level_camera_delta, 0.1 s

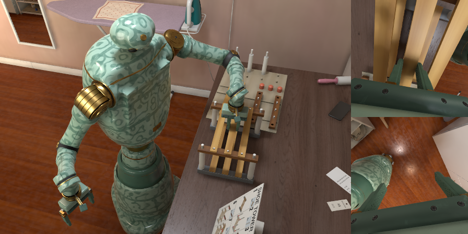R -413 1185 700, 0 100 0, -60 0 -80, 110. L 230 1123 1081, 0 100 -1, -96 0 27, 29. Base. Camera 1305, -2 70 72, 100 3 0

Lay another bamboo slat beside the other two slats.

R500500500 L500501500499501501516 B500500500
